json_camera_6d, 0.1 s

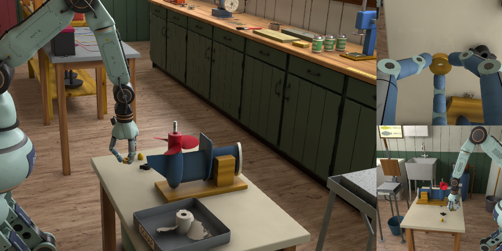R -226 120 1698, -2 93 37, 100 -2 9, 26, tips 0 -19 146, 19 12 146, -18 11 146. Base. Camera 796, 3 -93 -36
{"arm": {"position": [-0.226, 0.120, 1.698], "rotation": [-0.094, -0.369, 0.925, 0.995, -0.020, 0.093], "gripper": 0.026, "thumb": [0.000, -0.019, 0.146], "index": [0.019, 0.012, 0.146], "middle": [-0.018, 0.011, 0.146]}, "base": [0.000, 0.000, 0.000]}

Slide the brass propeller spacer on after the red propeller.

{"arm": {"position": [-0.224, 0.071, 1.678], "rotation": [-0.094, -0.369, 0.925, 0.995, -0.017, 0.094], "gripper": 0.011, "thumb": [0.000, -0.007, 0.140], "index": [0.003, 0.002, 0.138], "middle": [-0.002, 0.001, 0.138]}, "base": [0.000, 0.000, 0.000]}
